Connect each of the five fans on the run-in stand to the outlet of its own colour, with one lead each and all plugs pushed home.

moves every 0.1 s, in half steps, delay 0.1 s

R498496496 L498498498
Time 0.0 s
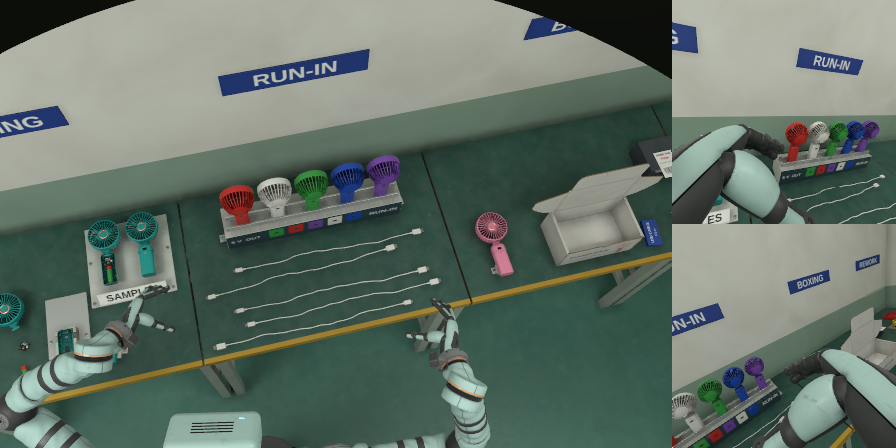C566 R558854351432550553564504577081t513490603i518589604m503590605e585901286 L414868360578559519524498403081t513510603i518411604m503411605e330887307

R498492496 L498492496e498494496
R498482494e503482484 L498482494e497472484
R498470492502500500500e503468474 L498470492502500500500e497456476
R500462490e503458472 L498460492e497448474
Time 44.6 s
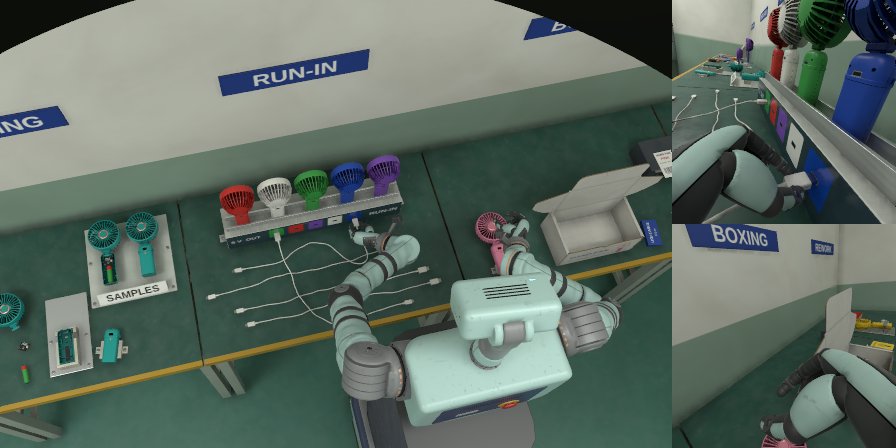C566 R625908436459562567586501551014t513521605i513558605m506537562e684912369 L528958453479559578597500526006t513473604i513448606m506462555e517904375

L498494502t501491498i501509497m500500499
Lt502490498i502511497
Lt502489496i502512496
Lt502487496i502513496m500500499
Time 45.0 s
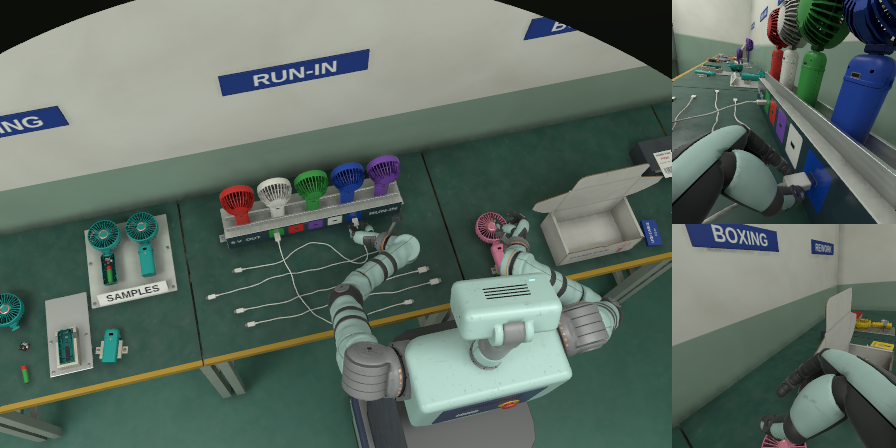C566 R625908436459562567586501551014t513521605i513558605m506537562e684912369 L528958454479559578597500526005t512473604i513448606m506462554e517904375

Li502514495
L498498502506500498500t503479492i504522491
L498500506512498496500t504470486i506531484
L498500508518496497500t504470485i506531483
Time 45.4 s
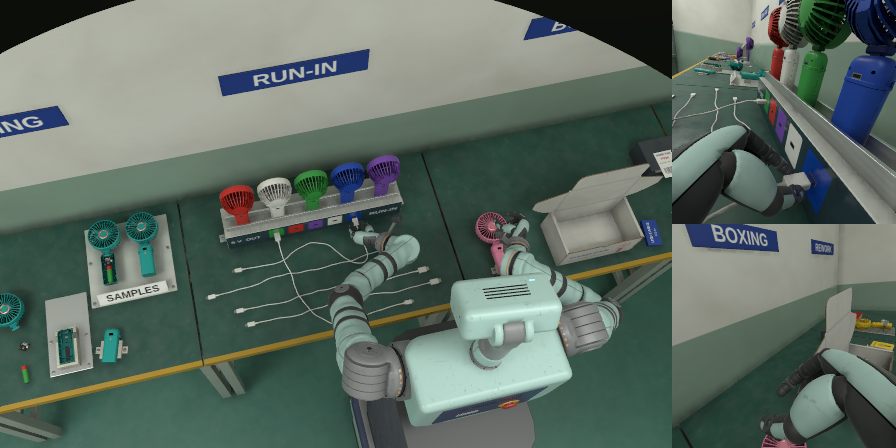C566 R625908436459562567586501551014t513521605i513558605m506537562e684912369 L528958454480557580597498526004t512472604i513449606m506462553e517905375

L498498510520496497500t505469485i506531483
L498498512520496497500
L496500512518494499500t507470485
L495500516514494499500t507472486i506530484
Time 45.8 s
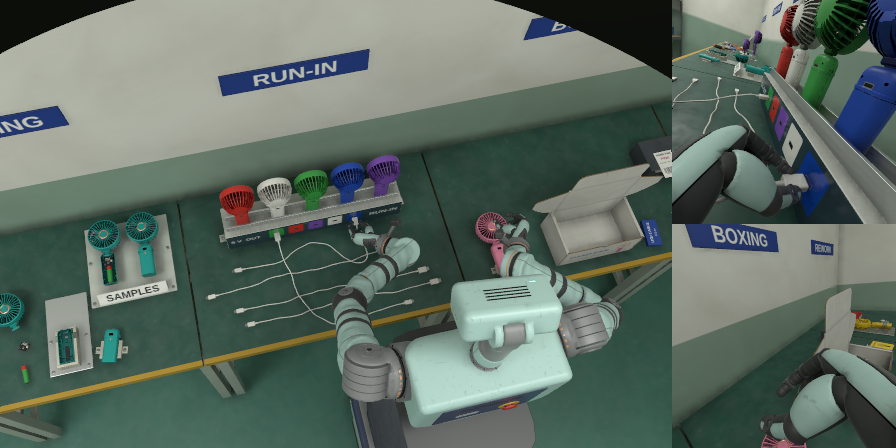C566 R625908436459562567586501551014t513521605i513558605m506537562e684912369 L528958455478546586595492529003t510471604i513449606m506462553e520906374

L497498516508496498500t507474488i505528486
L495498514504496498500t507476489i505527487
hold
L496498512t508477490i505526488
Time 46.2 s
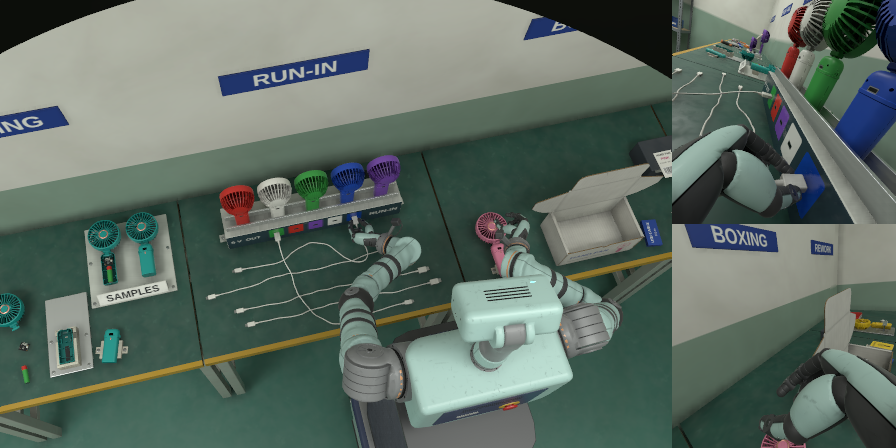C566 R625908435459562567586501551014t513521605i513558605m506537562e684912369 L528958456475542587594489532003t510471603i513449606m506462553e524906374

hold
hold
L496498504t504488496i502514495
L498496498t499500500i500501500
L498498496t499500500i500499500
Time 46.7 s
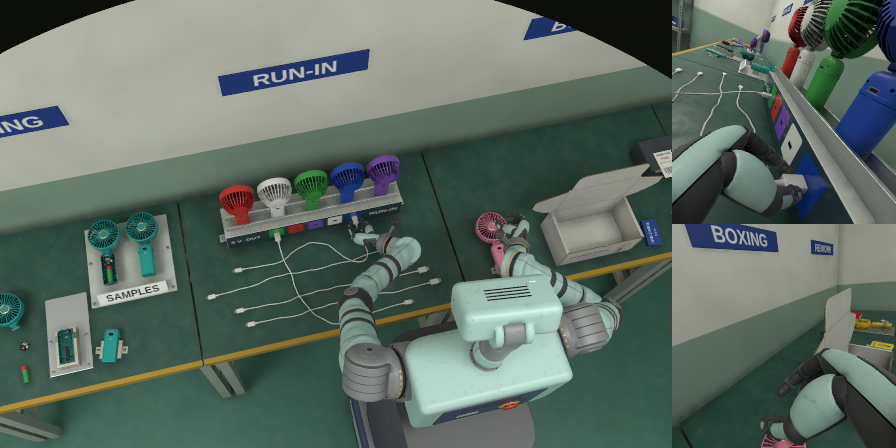C566 R625908436459562567586501551014t513521605i513558605m506537562e684912369 L528958456475542587594489532004t510472604i513448606m506462553e523906374

L498498496t500501500i500499500
Lt500501500i500498500
L500496494t500502500i500498500
Lt501505500i500495499m500501503
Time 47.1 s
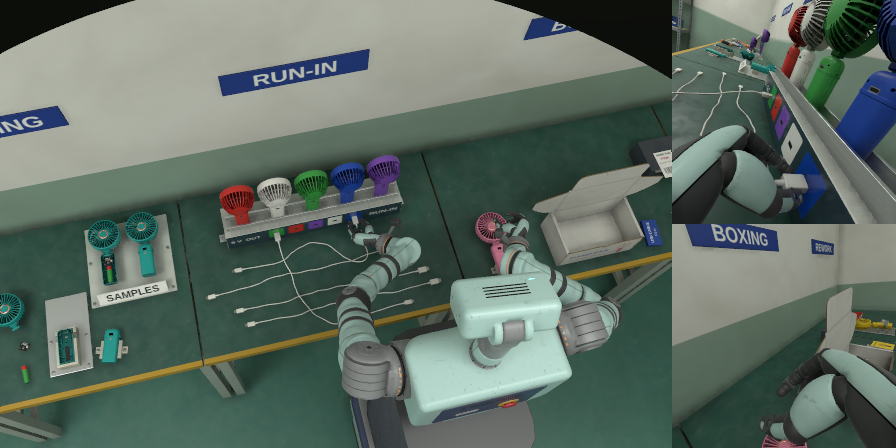C566 R625909436459562567586501551014t513521605i513558605m506537562e684912369 L528958456475542587594489532008t510474604i513446606m506462553e522906374

L498494496t502505500i500496499m500502504
L501484486i500498500m500501506
L505472476500502500500t502501500m500500505e464494501
L507472474496512502500m500499505
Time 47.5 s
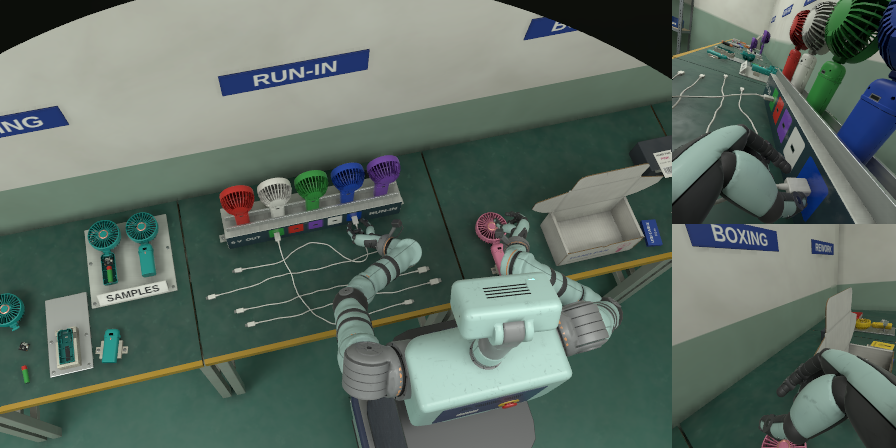C566 R625909436459562567586501551014t513521605i513558605m506537562e684912369 L528957454475542587594489532013t511479604i513442605m506464557e520907373

L505476476490522504500
L505480480488528506500
L505482482486532505500
L505484484486534505500
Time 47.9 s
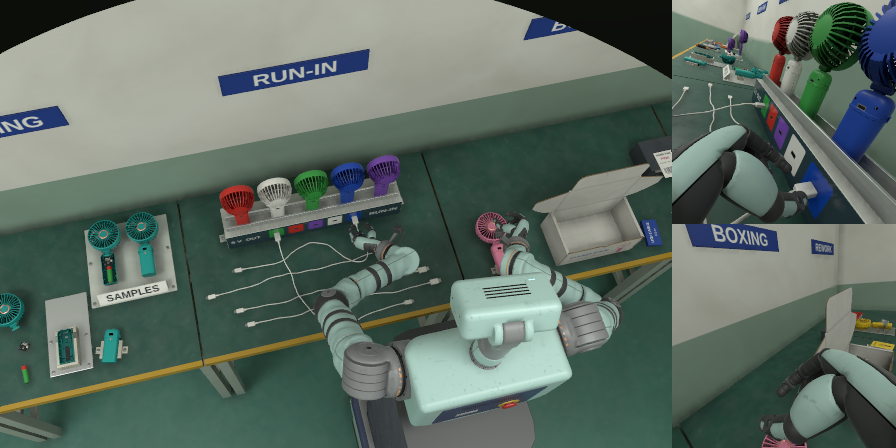C566 R625908436459562567586501551014t513521605i513558605m506537562e684912369 L531952449489548587599494515014t512479604i513442606m506463562e508905372

L505486484486532505500e448486490
L505486484486532505500e452482492
L507486486486534505500e454482490
L504488488486534505500e458482488
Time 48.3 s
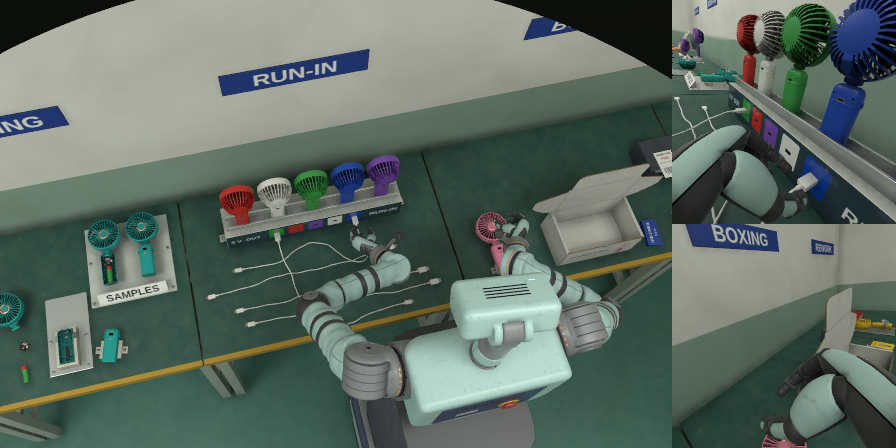C566 R625908436459562567586501551014t513521605i513558605m506537562e684912369 L532949445509558581600499490014t512479604i513442606m506463562e497902369

L502492488486532505500e460482488
L502492488486532505500
L504494490486534505500
L504496490486534505500
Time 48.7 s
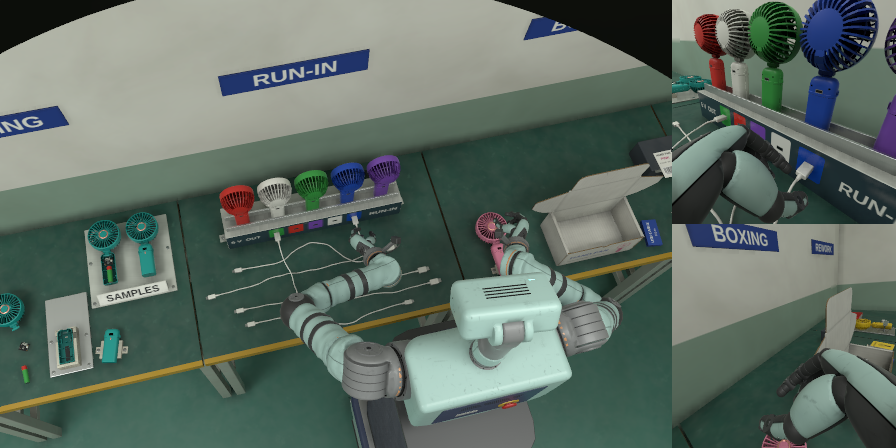C566 R625908436459562567586501551014t513521605i513558605m506537562e684912369 L534948443523566572595501469014t512479604i513442606m506463562e488898367

L502496490488534506500
L502498488492534502500
L505504486496534498500
L505508486502534496500
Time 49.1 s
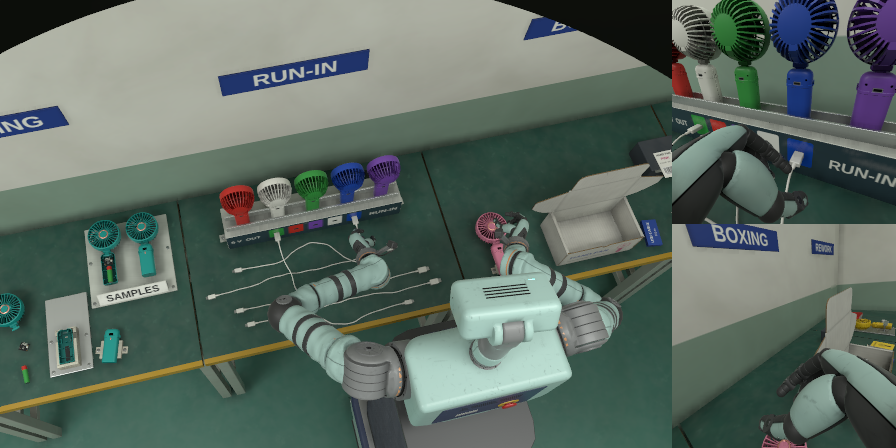C566 R625908436459562567586501551014t513521605i513558605m506537562e684912369 L535949441538573557584500445014t512479604i513442606m506463562e480894364

L505510484504536494500
L505512484506536494500
L505516484506536494500
L505518486504536494500
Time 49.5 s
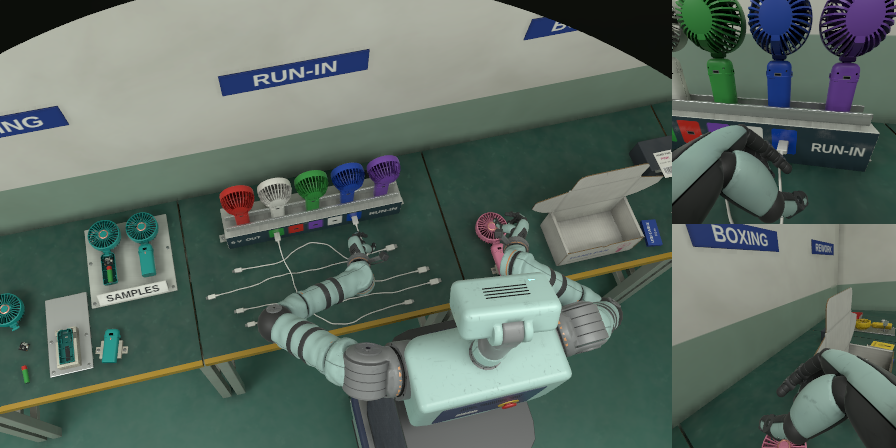C566 R625908436459562567586501551014t513521605i513558605m506537562e684912369 L537952437556570545563500423014t512479604i513442606m506463562e475893358

L507520486504536492500
L507524486506536492500e494504488
L507524486504534494500e498504494
L502516490502522496500e500504496
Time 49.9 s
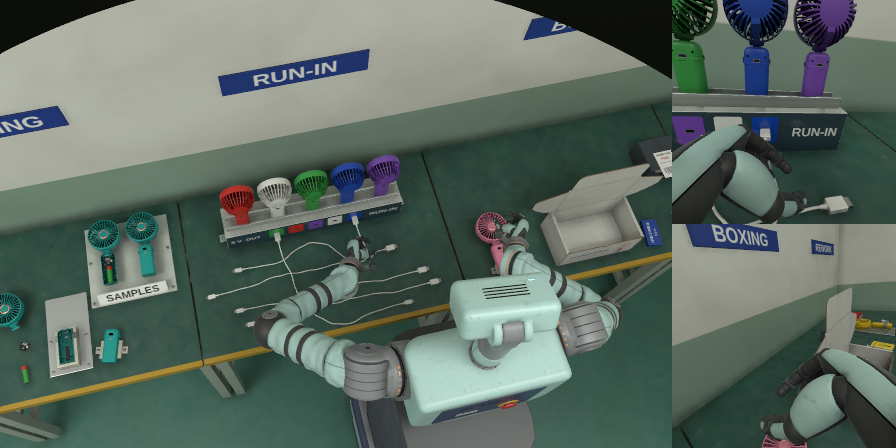C566 R625908436460562567586501551014t513521605i513558605m506537562e684912369 L539957434569565531540500408014t512479604i513442606m506463562e472893354

hold
hold
hold
L520508507500502496500
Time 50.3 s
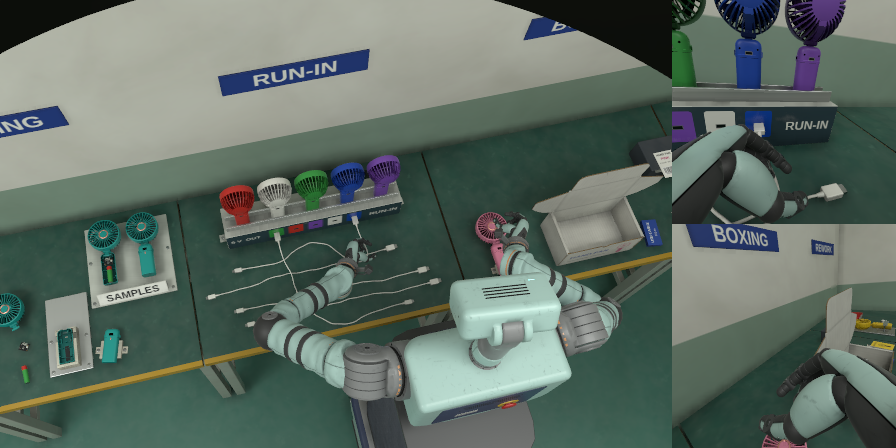C566 R625908436460562567586501551014t513521605i513558605m506537562e684912369 L539959433572564526534500406014t512479604i513442606m506463562e472894354

L537518515500506492500
L543522520502508492500
L543524520502506492500
L536524513500504494500
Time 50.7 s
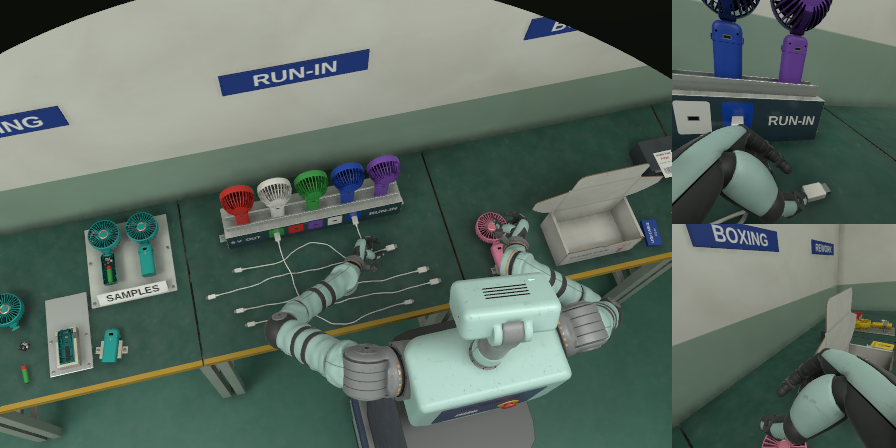C566 R625908436460562567586501551014t513521605i513558605m506537562e684912369 L547963437577560523530499405014t512479604i513442606m506463562e478900355

L526524507500502496500
L516520503
L508514502
L502508500
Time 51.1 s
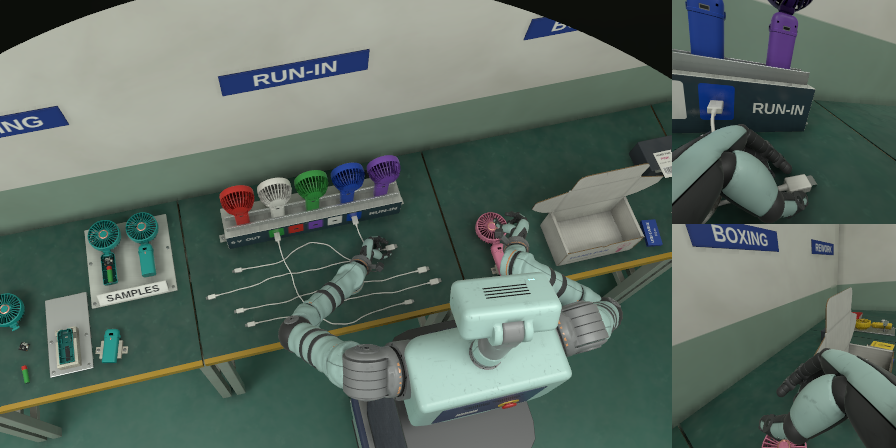C566 R625908436460562567586501551014t513521605i513558605m506537562e684912369 L552969439579558522528498404014t512479604i513442606m506463562e486907355

hold
L500498498
hold
Lt500499501i499504500
Lt500497501i500506500
Lt500496500
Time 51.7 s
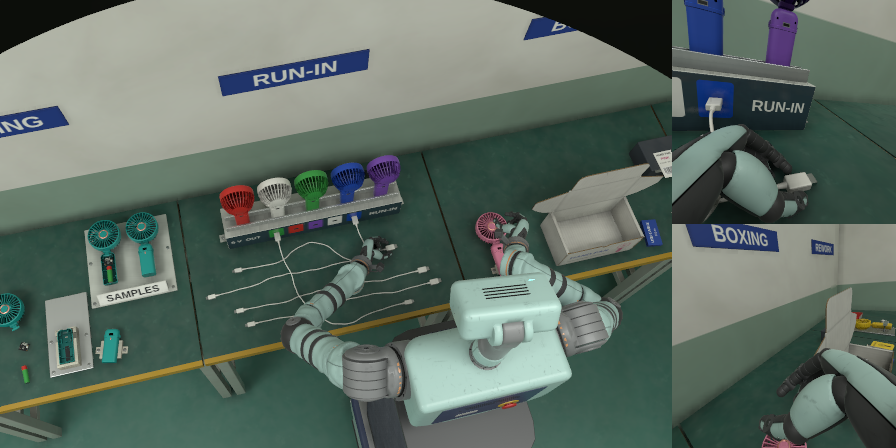C566 R625908436460562567586501551014t513521605i513558605m506537562e684912369 L552969439579558522528498404013t513479604i513443606m506463562e488908355

Lt500495500i500507499
Lt500494500
hold
Lt500497499i501506499
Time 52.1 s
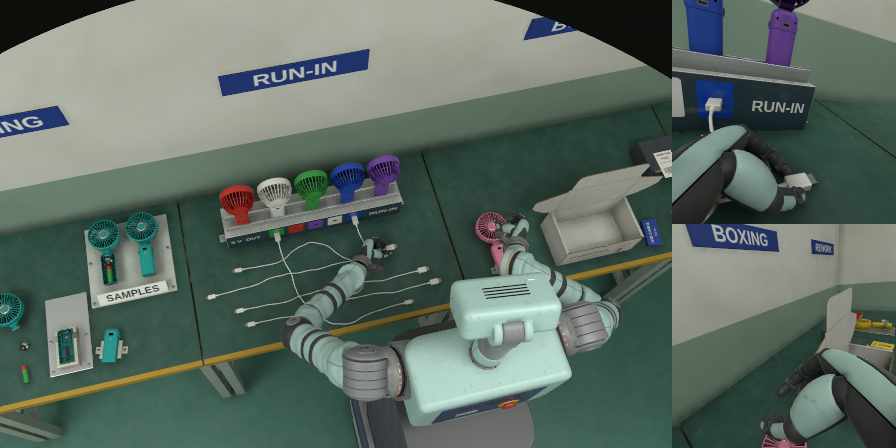C566 R625908436460562567586501551014t513521605i513558605m506537562e684912369 L552969439579558522528498404007t513475605i513447606m506463562e488908355

Lt501493497i502511496m500500498
Lt501488495i503516494m500500497
hold
Lt500491497i501509497m500500497
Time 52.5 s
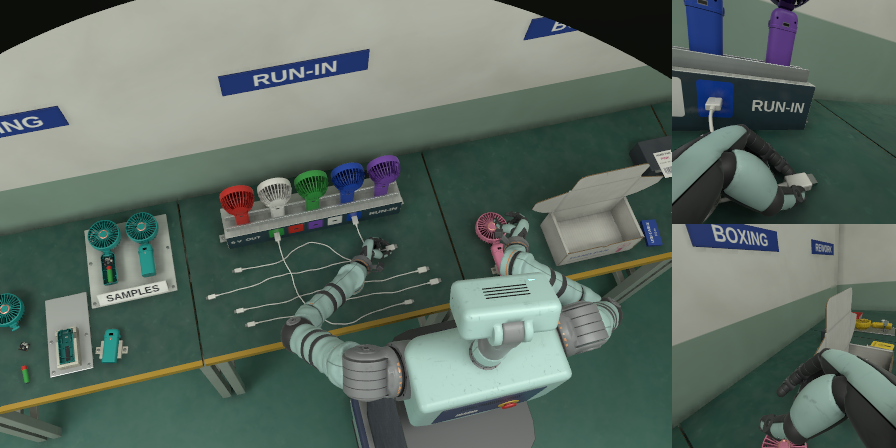C566 R625908436460562567586501551014t513521605i513558605m506537562e684912369 L552969439579558522528498404005t513474604i514449605m506463560e488908355

Lt500495499i500505499
Lm500500497
hold
Lm500500497
